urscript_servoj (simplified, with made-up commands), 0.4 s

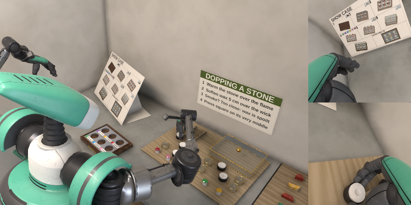R joints 84 26 -77 60 79 -53 -4, 685 -95 32, 0 1 -100, 81 59 0, 35, tips 15 22 125, 24 72 126, 7 72 125, -10 41 66, -21 39 59. L joints -50 75 107 115 96 -100 11, 331 463 325, 0 0 -100, -100 0 0, 96, tips 15 12 123, 21 -106 124, 4 -106 125, -13 -107 122, -28 -104 102. Torso joints 229. Base. Camera -309 -637 932, 69 49 -53, 59 -81 1
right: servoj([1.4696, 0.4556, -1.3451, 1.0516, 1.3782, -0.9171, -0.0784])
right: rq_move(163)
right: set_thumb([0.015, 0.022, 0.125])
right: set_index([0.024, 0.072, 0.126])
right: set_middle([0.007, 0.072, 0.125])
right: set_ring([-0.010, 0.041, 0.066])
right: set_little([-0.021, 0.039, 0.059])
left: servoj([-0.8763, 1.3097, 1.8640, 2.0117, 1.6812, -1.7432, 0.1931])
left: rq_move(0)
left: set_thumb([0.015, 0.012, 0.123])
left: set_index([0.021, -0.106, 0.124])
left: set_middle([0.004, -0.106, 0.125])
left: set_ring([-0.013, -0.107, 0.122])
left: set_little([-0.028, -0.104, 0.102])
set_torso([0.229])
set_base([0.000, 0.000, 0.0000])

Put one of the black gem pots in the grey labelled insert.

right: servoj([1.4832, 0.4596, -1.3391, 1.0611, 1.3794, -0.9348, -0.0720])
right: rq_move(206)
right: set_thumb([0.017, 0.037, 0.121])
right: set_index([0.023, 0.063, 0.124])
right: set_middle([0.006, 0.065, 0.124])
right: set_ring([-0.010, 0.041, 0.061])
right: set_little([-0.020, 0.039, 0.055])
